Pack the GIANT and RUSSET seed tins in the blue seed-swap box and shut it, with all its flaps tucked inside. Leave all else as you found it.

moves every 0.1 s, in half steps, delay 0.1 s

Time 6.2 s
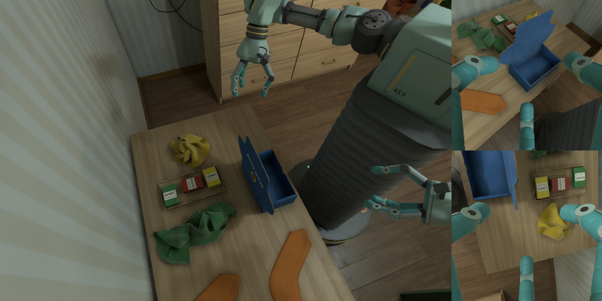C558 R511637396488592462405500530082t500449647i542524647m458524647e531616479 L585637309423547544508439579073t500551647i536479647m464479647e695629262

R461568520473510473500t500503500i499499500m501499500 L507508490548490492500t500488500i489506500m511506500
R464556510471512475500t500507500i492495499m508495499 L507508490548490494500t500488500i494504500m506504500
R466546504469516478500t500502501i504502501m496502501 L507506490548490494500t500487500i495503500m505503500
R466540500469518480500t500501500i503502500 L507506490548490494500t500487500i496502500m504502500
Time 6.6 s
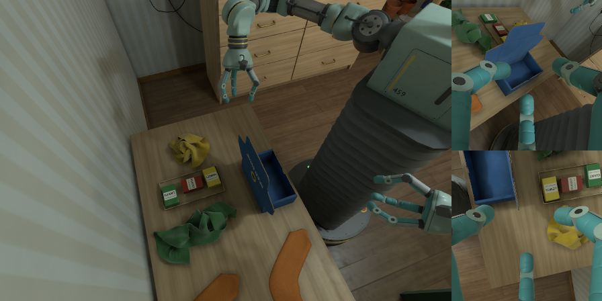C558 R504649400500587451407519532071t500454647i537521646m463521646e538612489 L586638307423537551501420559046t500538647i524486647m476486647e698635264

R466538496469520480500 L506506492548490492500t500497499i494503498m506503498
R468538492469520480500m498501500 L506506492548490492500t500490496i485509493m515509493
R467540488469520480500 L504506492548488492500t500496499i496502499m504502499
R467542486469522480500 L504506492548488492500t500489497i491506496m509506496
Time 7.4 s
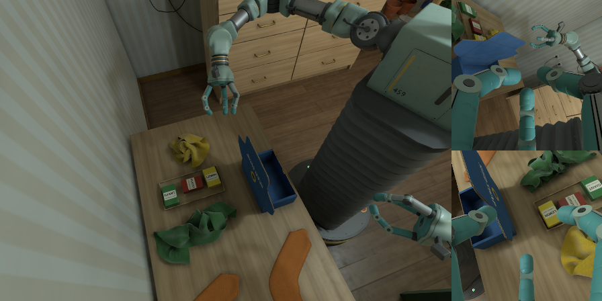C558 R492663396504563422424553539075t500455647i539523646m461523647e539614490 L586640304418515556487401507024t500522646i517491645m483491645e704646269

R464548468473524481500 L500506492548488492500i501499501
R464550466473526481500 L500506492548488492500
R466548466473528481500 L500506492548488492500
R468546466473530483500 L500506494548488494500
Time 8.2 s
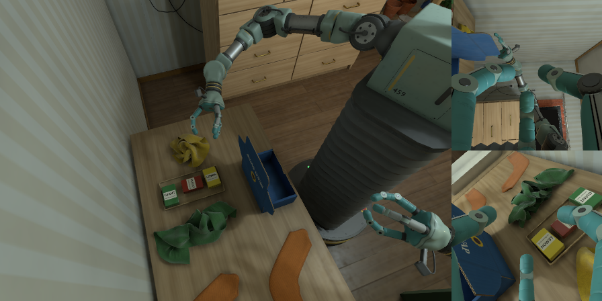C558 R479679384488537408450578538075t500455647i540523646m461523647e537634482 L585642301412493547481414452030t500523647i520488647m480489646e707657275

R477534473483538487500 L496506492548488492500
R477532475485538487500 L496506494548488492500
R479530477487538487500 L496506492546488492500
R479526477489538487500 L496506492546488492500
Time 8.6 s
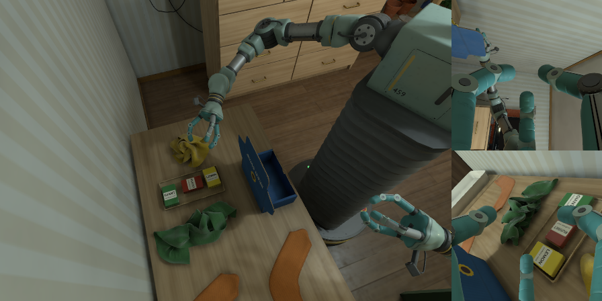C558 R474685380471529409464585538075t500455647i540523646m461523647e539644480 L584644300409486538481431430030t500523647i520488647m480489646e708661278

R481524477491540486500 L496506492546488492500
R479522477493540484500 L496506494548490492500
R481522477495538482500 L496508494548490492500
R479518479497538482500 L496506494548490490500
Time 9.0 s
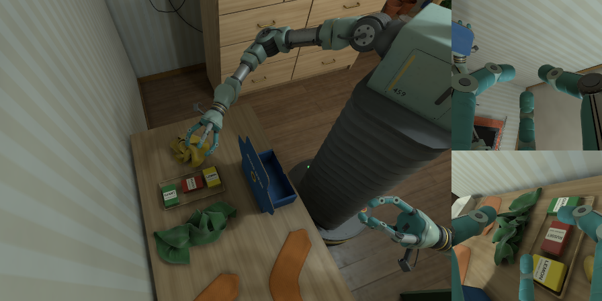C558 R469691376451527417483590540075t500455647i540523646m460523647e540652475 L582645298405482526484457411030t500523647i520488647m480489646e708665281

R479516481499536480500 L496508492548488490500
R479512485501534480500 L496506492544490490500
R485508491501524484500 L498504494532492492500
hold
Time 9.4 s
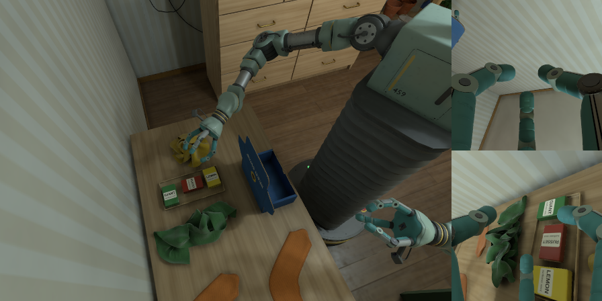C558 R465694373440532427499591541075t500455647i540523646m460523647e537652471 L581646296403482517487480403030t500523647i520488647m480489646e708665281

hold
hold
L504498502
R502496500
R496500496502506496500 L502500500508498500500
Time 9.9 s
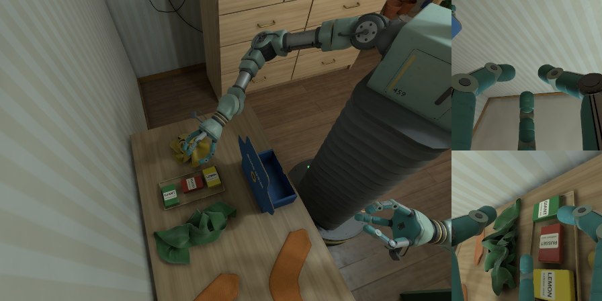C558 R464695372437535430505591541075t500455647i540523646m460523647e536651470 L581647296402483514489488401030t500523647i520488647m480489646e708665281

R488504493501516488500 L500500496524496495500
R481508487503524480500 L496504494538492492500
R481510483505528474500 L496504492544492490500
R483514481507530472500 L494506492545490488500
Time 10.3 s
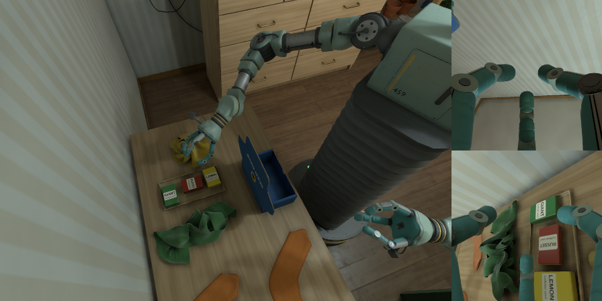C558 R462696372435539435513590541075t500455647i540523646m460523647e534650467 L580647295402484510490498400030t500523647i520488647m480489646e708665281

R489518479508530470500 L496506492547492488500
R493520476508530470500 L496506492547492488500
R495520474508528470500 L496506492547492488500
R495518474510526469500 L494504492547492488500
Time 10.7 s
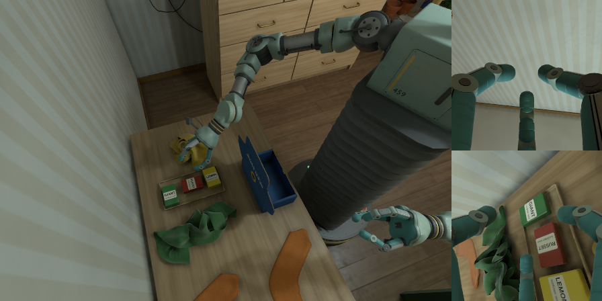C558 R459699368432552448535585540075t500455647i540523646m460523647e529648459 L579649294401489501496525403030t500523647i520488647m480489646e706665281

R497518474510526467500 L494504492547492486500
R499516474510524467500 L494504492547492486500
R503516474512524467500 L494506492545492486500
R505514474512524467500 L494506494545492486500
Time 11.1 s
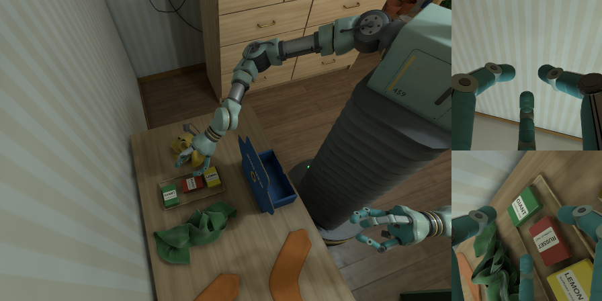C558 R457704364436567461556574537075t500455647i540523646m460523647e526647448 L577650292400498495504551414030t500523647i520488647m480489646e704664279

R509512474514524467500 L496504492545494486500
R511512473514524467500 L496504492547494486500
R513510473514524467500 L496502492547494486500
R513508477512522469500 L496504492547494484500
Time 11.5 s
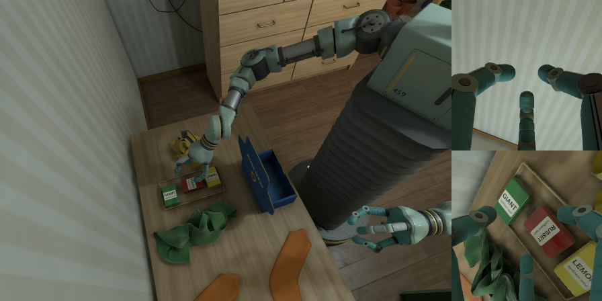C558 R458707360446581475573559533075t500455647i540523646m460523647e524646436 L576652290401508491512571431030t500523647i520488647m480489646e701663277

R513506481511518473500 L496502492545494484500
R511504487507514480500 L496502494545494484500
R510500493 L496502494545494484500
L496502494545494484500
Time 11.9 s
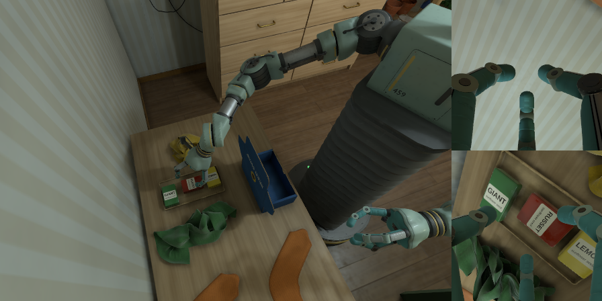C558 R460709357458590486585544528075t500455647i540523646m460523647e523645424 L575653289402520492521586453030t500523647i520488647m480489646e698660275

L496502494545494484500
L496500494545494484500
L496500494545494482500
L498500494547494482500
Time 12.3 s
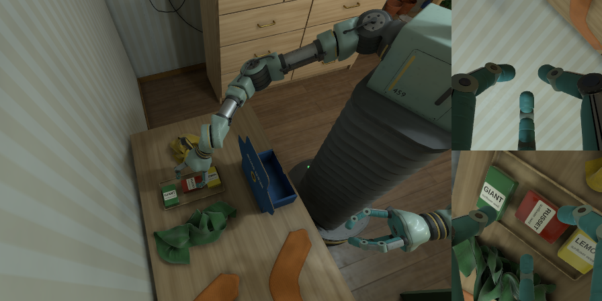C558 R461709357460591487587542527075t500455647i540523646m460523647e523645423 L574654288405531495531592478030t500523647i520488647m480489646e695657272

L498498496547494482500
L500498496545494482500
L498498496545494482500
L500498496545494482500
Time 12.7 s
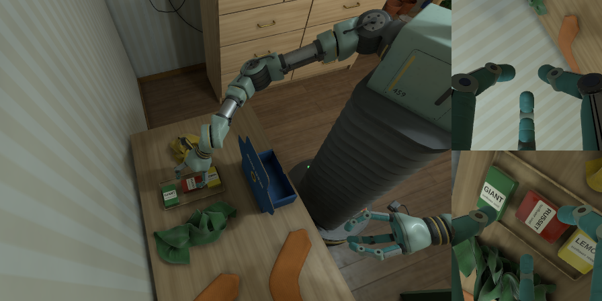C558 R461709357460591487587542527075t500455647i540523646m460523647e523645423 L573655287409541501541591504030t500523647i520488647m480489646e692652269

L500498496545494482500
L500498496545494482500
L500498498545494482500
L500498498545494482500
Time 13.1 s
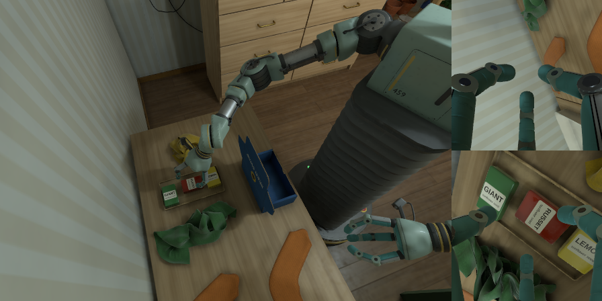C558 R461709357460591487587542527075t500455647i540523646m460523647e523645423 L573655286414549510550582528030t500523647i520488647m480489646e690647267

L500498498545494482500
L500496498545494482500
L502496498545494482500
L502496498545496482500
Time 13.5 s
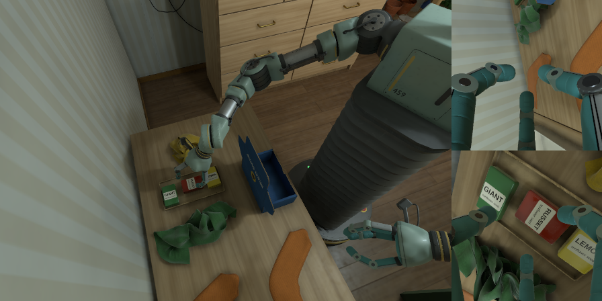C558 R461709357460591487587542527075t500455647i540523646m460523647e523645423 L573656286419554521557565550030t500523647i520488647m480489646e688643265

L502496498545496482500
L502496498545496484500
L502496498545494484500
L504496498543496484500
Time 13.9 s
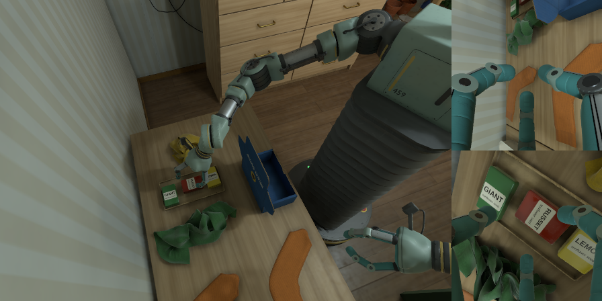C558 R461709357460591487587542527075t500455647i540523646m460523647e523645423 L573656286424556533561544566030t500523647i520488647m480489646e686641264

L504496498537496484500
L504496500527498489500
L502498502516498493500
hold
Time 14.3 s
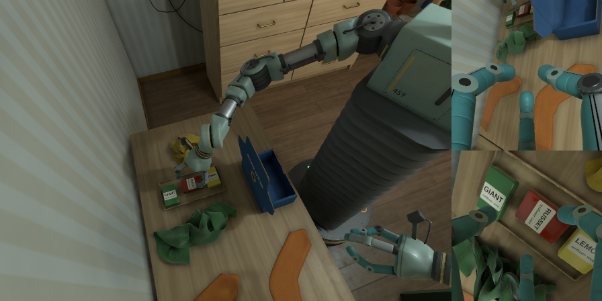C558 R461709357459591487587542527075t500455647i540523646m460523647e523645423 L573655285428554544562522575030t500523647i520488647m480489646e685640264

L502498502502500500500
hold
hold
hold
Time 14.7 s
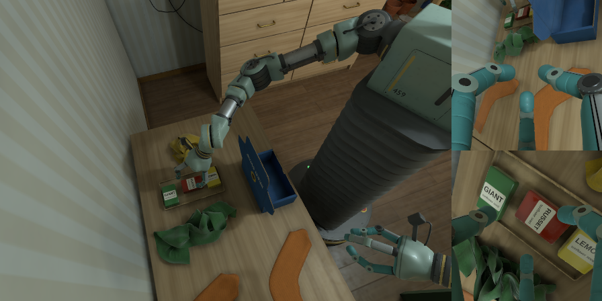C558 R461709357459591487587542527075t500455647i540523646m460523647e523645423 L573655285428553545562519576030t500523647i520488647m480489646e684640264

hold
R502494502 L502496502
L504496504
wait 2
R504496502
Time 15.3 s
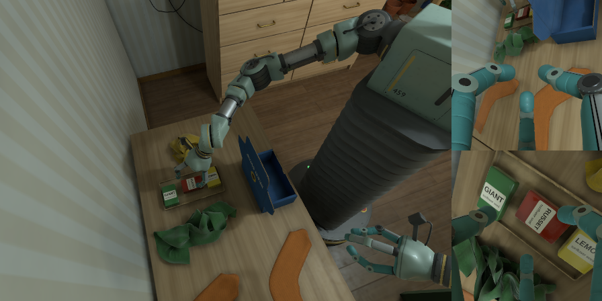C558 R461709357459591487587542527075t500455647i540523646m460523647e523645423 L574655286428553545562519576030t500523647i520488647m480489646e685640264

hold
hold
R498516502
R494534500
R490556499
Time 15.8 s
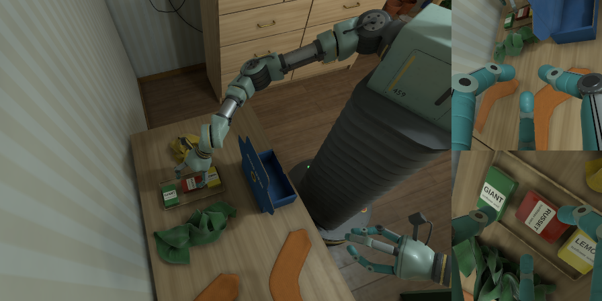C558 R461710357460591487587542527075t500455647i540523646m460523647e523645423 L574655286428553545562519576030t500523647i520488647m480489646e685640264

R488564495
R488562497
R490552497
R492536498
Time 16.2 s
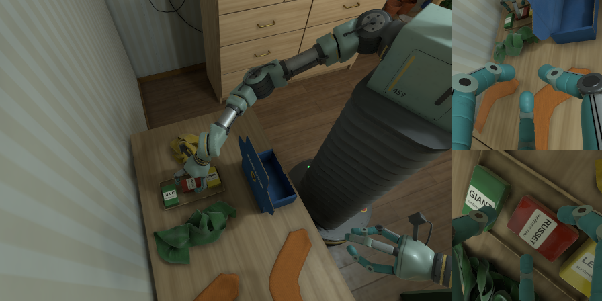C558 R458721356460591487587542527075t500455647i540523646m460523647e526649417 L573655286428553545562519576030t500523647i520488647m480489646e685640264

R496522500 L502496502
R500510500
hold
hold
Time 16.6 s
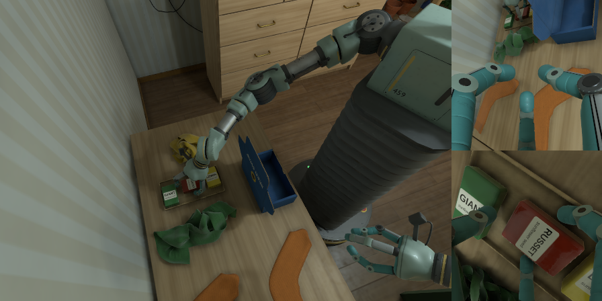C558 R457725356460591487587542527075t500455647i540523646m460523647e527651413 L574655286428553545562519576030t500523647i520488647m480489646e685640264

hold
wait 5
R504496502t500514501i490494500m510494500
Rt500512502
Rt500512502
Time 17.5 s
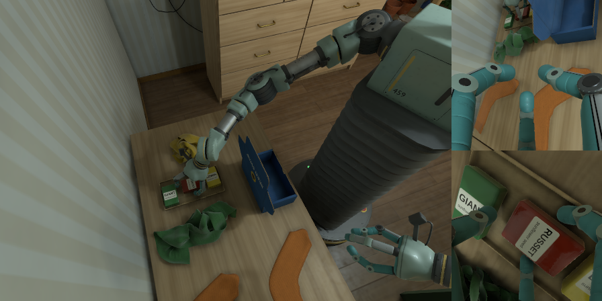C558 R457725355459591487587542527071t500457647i538522646m462522647e527651413 L574655286428553545562519576030t500523647i520488647m480489646e685640264

Rt500514500i493496500m507497499
Rt500516498i489496499m511496498
Ri487496498m515496497
Rt500508498i485497497m517496496
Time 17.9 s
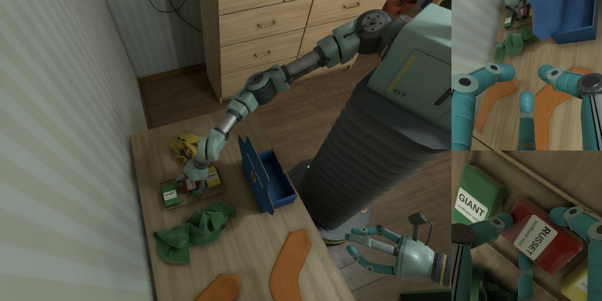C558 R457725355459591487587542527050t500476648i533517647m467518647e527651413 L573655286428553545562519576030t500523647i520488647m480489646e685640264

Rt500510498i482497496m517497496
Rt500511497i481499496m518498496
R504498504
hold
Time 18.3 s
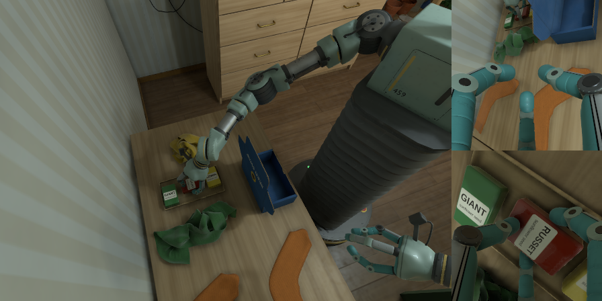C558 R457725355459590487586543527045t500483647i533518648m467518647e527651413 L574655286428553545562519576030t500523647i520488647m480489646e685640264

R504500504502502498500t500495501i494497498m506497498
Rt500490502i492496497m508495497
Rt500486502i491495497m510494497
Rt500488501i488496496m513495496
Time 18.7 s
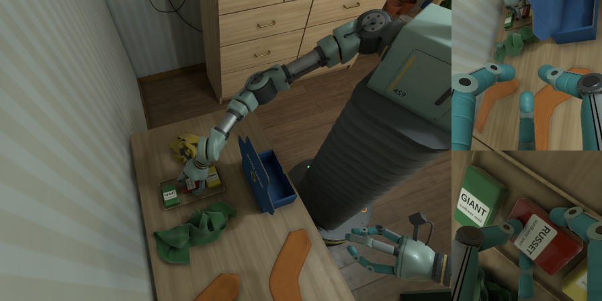C558 R457725355459590488587543526045t500483646i533517647m467517647e527651413 L574655286428553545562519576030t500523647i520488647m480489646e685640264

R504492502t500494501i485497496m517497496
R504484502t500504500i482499496m519499496
R504472504
R504458504
